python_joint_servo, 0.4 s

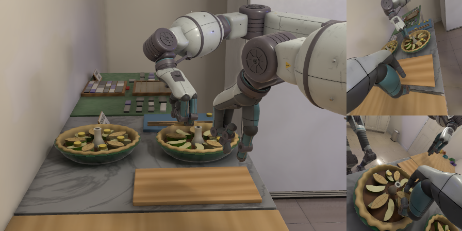R joints 134 50 -101 93 131 -74 -78, 718 -188 79, 0 0 -100, -38 92 0, 9, tips 24 36 133, 27 76 136, 9 55 83. L joints 145 65 -104 121 103 -52 -7, 637 179 147, 0 0 -100, -49 87 0, 14, tips 21 -34 153, 23 -83 155, 8 -54 93. Torso joints 293. Camera 825 1078 513, -6 -95 -30, -100 6 0
right.servo_j([2.332, 0.869, -1.769, 1.616, 2.286, -1.288, -1.353])
right.gripper.move(0.009)
right.move_thumb(0.024, 0.036, 0.133)
right.move_index(0.027, 0.076, 0.136)
right.move_middle(0.009, 0.055, 0.083)
left.servo_j([2.537, 1.142, -1.817, 2.120, 1.803, -0.914, -0.125])
left.gripper.move(0.014)
left.move_thumb(0.021, -0.034, 0.153)
left.move_index(0.023, -0.083, 0.155)
left.move_middle(0.008, -0.054, 0.093)
torso.move(0.293)

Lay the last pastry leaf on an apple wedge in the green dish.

right.servo_j([2.282, 0.670, -1.736, 1.509, 2.295, -1.528, -1.676])
right.gripper.move(0.000)
right.move_thumb(0.024, 0.039, 0.132)
right.move_index(0.027, 0.072, 0.135)
left.servo_j([2.540, 1.143, -1.815, 2.122, 1.806, -0.916, -0.123])
torso.move(0.291)
